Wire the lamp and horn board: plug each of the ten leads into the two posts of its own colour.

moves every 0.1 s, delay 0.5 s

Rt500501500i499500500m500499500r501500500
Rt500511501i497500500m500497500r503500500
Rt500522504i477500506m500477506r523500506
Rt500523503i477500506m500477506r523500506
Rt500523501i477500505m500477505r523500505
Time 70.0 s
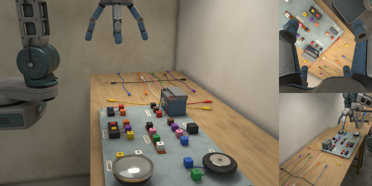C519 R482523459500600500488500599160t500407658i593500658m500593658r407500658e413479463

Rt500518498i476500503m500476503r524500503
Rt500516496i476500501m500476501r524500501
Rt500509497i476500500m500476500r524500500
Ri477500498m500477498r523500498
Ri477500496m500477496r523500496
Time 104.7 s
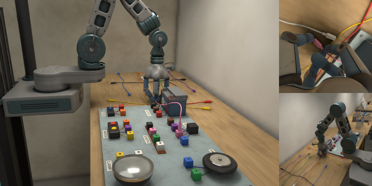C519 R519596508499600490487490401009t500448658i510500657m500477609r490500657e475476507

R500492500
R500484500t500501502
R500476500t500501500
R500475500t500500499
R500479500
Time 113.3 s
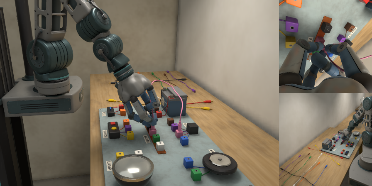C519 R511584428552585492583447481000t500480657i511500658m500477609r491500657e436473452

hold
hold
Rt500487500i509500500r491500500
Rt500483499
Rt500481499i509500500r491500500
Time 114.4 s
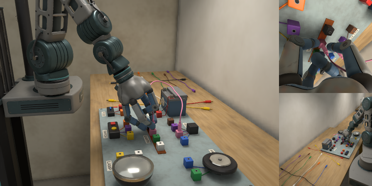C519 R511587429551586492584449481000t500461657i519500657m500477609r483500657e438474452

hold
hold
hold
Rt500501498
R499497500t500501497
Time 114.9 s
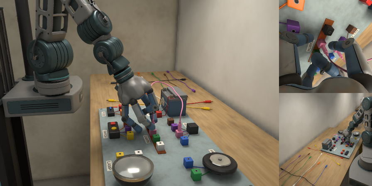C519 R511587429551586492583449481009t500449657i523500657m500477609r477500657e438474452

R496492501t500501497e486499500
R490484502t500500499e473497502
R484474502t500499501e460496506
R479465503e449497509
R475457505e441499511
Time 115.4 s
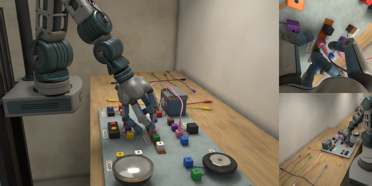C519 R511587429551586492584449481009t500449658i523500657m500477609r478500657e437474452

R479451509499496504500t500500501e448500511
R490449516497490511500e471502507
R503451526495484517500
R513456536494478519500
R519465544494475518500
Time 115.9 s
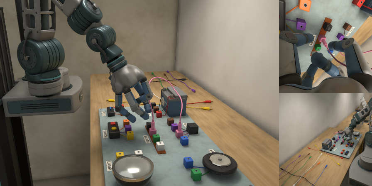C519 R504574430551586492583448481010t500448657i523500657m500477609r478500657e414472456

R522476550495474515500
R523486555496475511500
R523494557496475508500
R523499557496476506500
R523501556497476504500
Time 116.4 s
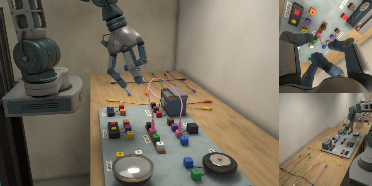C519 R502549443532595496595469508010t500448658i523500657m500477609r478500657e413473457

R523501556498476504500
R523500556498476504500
R523500557499477504500
R522501557499477503500
R522503555499476503500
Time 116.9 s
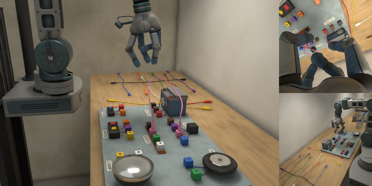C519 R513543472516599499585487551010t500448658i523500657m500477609r478500657e434472461

R522507555500476503500
R521515553501476503500
R519524549501476502500
R518533544502477502500e534517524
R516541539503479502500e532520521
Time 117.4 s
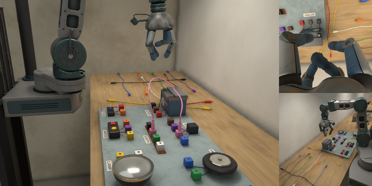C519 R525544502509600501556494583010t500448658i523500657m500477609r478500657e455474475

R514547533503481501500
R512549530503482500500
R510545526503484500500
R509539521503486500500
R508530515503490500500
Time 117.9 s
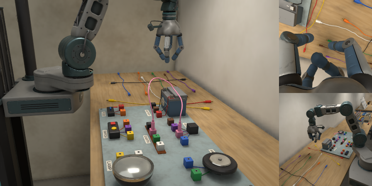C519 R535556529502600504515496599009t500448658i523500657m500477609r478500657e475482490

R505520511502493500500
R503511505
R501505502501499499500
hold
R499499500500500500500
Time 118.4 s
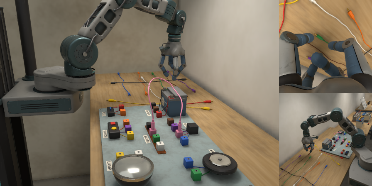C519 R541579543498600508485491598009t500448658i523500657m500477609r478500657e487492500

hold
hold
R500500499
hold
hold
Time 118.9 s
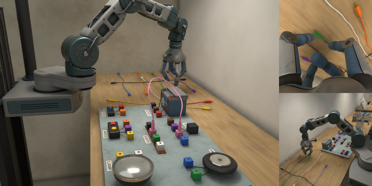C519 R542583545498599510480490597009t500448658i523500657m500477609r478500657e488494501

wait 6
R500506500
R500512500
R500519501500499500500
R500523501
R500521501
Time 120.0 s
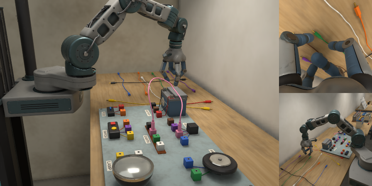C519 R542583545498599510480490598009t500448658i523500657m500477609r478500657e488494501

R500516500
R500512500
R500510500
R500506500
R500503500t500501499
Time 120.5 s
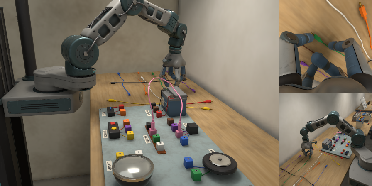C519 R542592546497600510479490597009t500448658i523500657m500477609r478500657e490497503

hold
hold
Rt500498501i491500500r509500500
Rt500500501
Rt500499502i491500500r509500500
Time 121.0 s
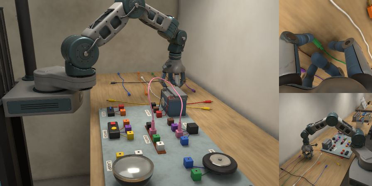C519 R542596546498600509480490597009t500448657i523500657m500477609r478500657e491498503

Rt500500502i490500498r509500498
Rt500500502
Ri495500499r505500499
Rt500499500
Rt500499499
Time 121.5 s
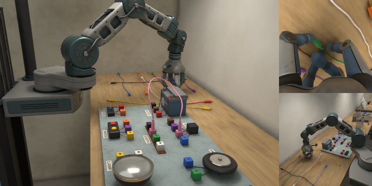C519 R542596545498600509480491597009t500449657i515500657m500477609r486500658e491498503

Rt500498498
Rt500498498
Rt500499498
Rt500499499
Rt500500501
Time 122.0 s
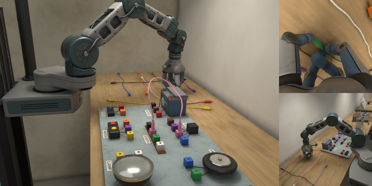C519 R542596546498600509480491597009t500449658i510500657m500477609r490500657e491498504

R500500500t500500503
R500495500t500501505
R500489500
R500480500t500501503
R500474500t500500499e494493494
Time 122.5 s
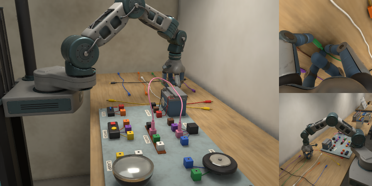C519 R542597546498600509479491597010t500448656i510500657m500477609r490500658e491499503

R500477500t500500497
R500484500
R500491500
hold
hold
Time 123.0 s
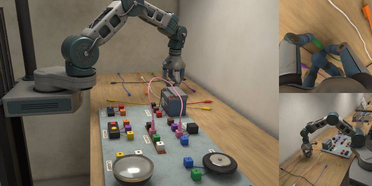C519 R542589546498600510479490597009t500449661i510500657m500477609r490500658e489496502

hold
Rt500511500
Rt500520502
Rt500520502
Rt500521499
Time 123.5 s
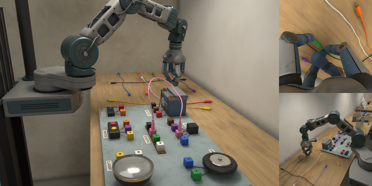C519 R542584546497599510479490597009t500449658i510500657m500477609r490500658e488494501

Rt500515498
Rt500516496
Rt500516495
Rt500513495
Rt500505498
Rt500497500
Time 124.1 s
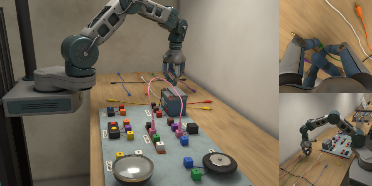C519 R542584546497599510479490597000t500474659i510500657m500477609r490500658e488495501

Rt500494501
Rt500494502
hold
Rt500498501
hold
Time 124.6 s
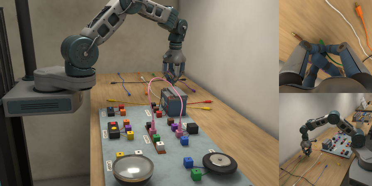C519 R542584546497599510479490597000t500487656i510500657m500477609r490500658e488495501

hold
hold
R501493501500501499500
R502485501499502499500
R503473501498505499500
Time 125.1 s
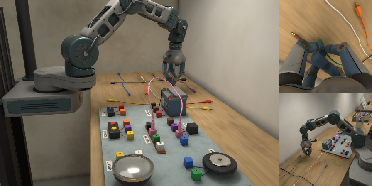C519 R542584546497599510479490597000t500480658i510500657m500477609r490500658e488495501

R505462502498507498500
R506451502497508497500
R509444503497510497500
R519445506497512496500
R531451509498513494500
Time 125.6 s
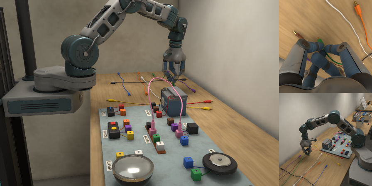C519 R543580546499600509482491598000t500480658i510500657m500477609r490500658e487492501

R544467512501513493500
R552482510503512492500
R554493492503513492500
R547497472502514493500
R534498452501513494500
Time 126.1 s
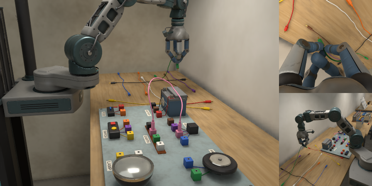C519 R550553547506600504500496600000t500480658i510500657m500477609r490500658e486488507

R522500441501512496500e505500469
R515500437500511497500e501499465
R513500438500511497500
R513500440500511497500
R511500438500511498500
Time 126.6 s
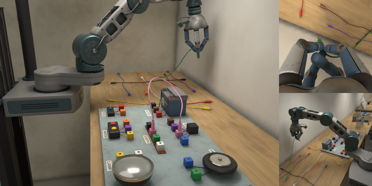C519 R575545543519598505523490597000t500480658i510500657m500477609r490500658e497494512

R509499437500511498500
R505497437500511498500
R500495438500511498500
R495494438500511498500e492497468
R490494439500511499500
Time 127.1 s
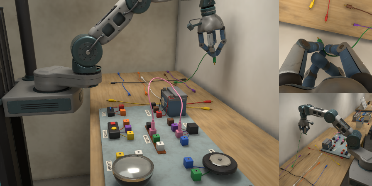C519 R583545510525597501542488590000t500480658i510500657m500477609r490500658e497494494

R487493439500511499500
R486492440500511499500
R485492440499510499500
R484492439499510498500
R484492440500511498500
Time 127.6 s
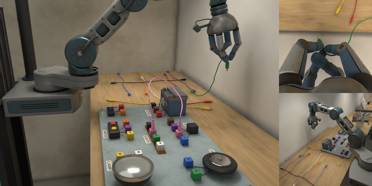C519 R583543476528596496559487580000t500480658i510500657m500477609r490500658e494492478

R484492440500511498500
R484494441500511498500
R481498441502511497500e485504466
R476502441504511497500e479505460
R471509444506510496500e472503457
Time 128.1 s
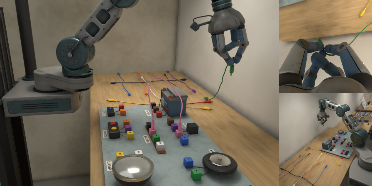C519 R575539444529595490573485567000t500480658i510500657m500477609r490500658e486489463

R468515449508509495500
R464520452510508495500
R462523454512507494500
R462527456514506492500
R462529458515504491500
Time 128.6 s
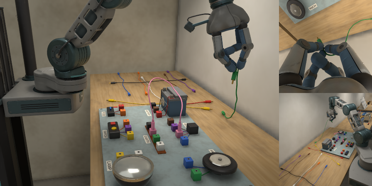C519 R565538412531594487584479550000t500480658i510500657m500477609r490500658e477490445

R465530461516501489500
R470531466515498488500
R479532478511498490500
R488532489506499494500
R496532498503499497500
